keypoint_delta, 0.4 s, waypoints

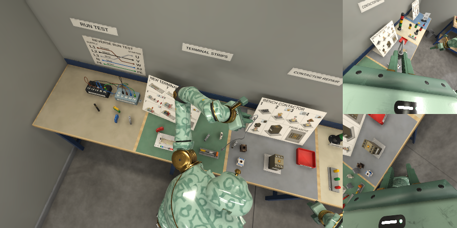R 758 1102 -9, 23 93 30, 55 13 -83, 34. L 358 780 339, 84 53 11, 13 -1 -99, 12. Base. Camera 1415, 3 91 42, 100 -4 0

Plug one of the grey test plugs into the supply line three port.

R500500500500500500500500501 L500499501499501510502501488 B500500500
